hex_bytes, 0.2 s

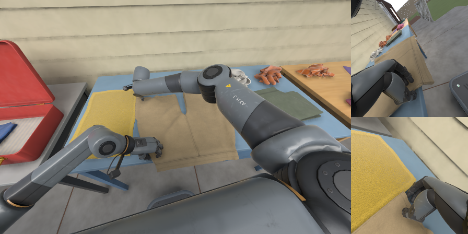R -218 509 566, 2 100 -5, -46 5 89, 27, tips 17 26 123, 26 71 125, 6 66 124, -14 66 121. L -99 508 186, 6 100 2, -92 7 -38, 23, tips 17 -26 124, 25 -64 125, 6 -67 125, -14 -65 121. Base. Head -14 52. Camera 1346, 0 78 62, 100 0 0

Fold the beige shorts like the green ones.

8037E2803800800800CB48018198007FF7EB8028007E08018037DD8007FD7E88067F780280ADDA8007EE8067FE81380580082A80480482B801800800800800800
